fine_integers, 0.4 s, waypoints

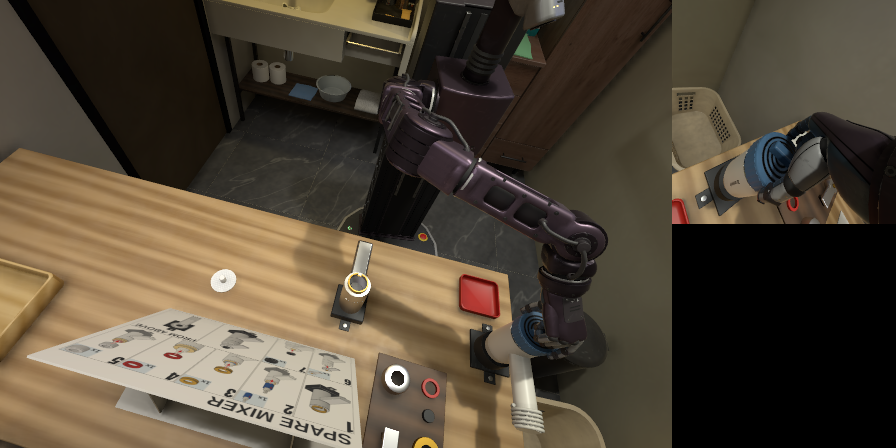R 588 94 180, 0 -1 -100, 95 32 0, 45, tips 12 -1 105, 13 77 105, 5 37 58, -9 34 51, -18 34 47. Base. Camera 762 -305 693, -57 3 -82, -8 99 10
58832,9409,18041,18303,25455,-88,4520,1239,-74,10486,1269,7728,10535,527,3683,5768,-863,3433,5145,-1818,3371,4651,0,0,0

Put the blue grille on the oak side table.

58864,9392,18543,14005,28077,14,3049,1311,2130,10463,1444,5268,10379,528,3684,5654,-860,3475,5004,-1765,3356,4570,-5,-13,-1
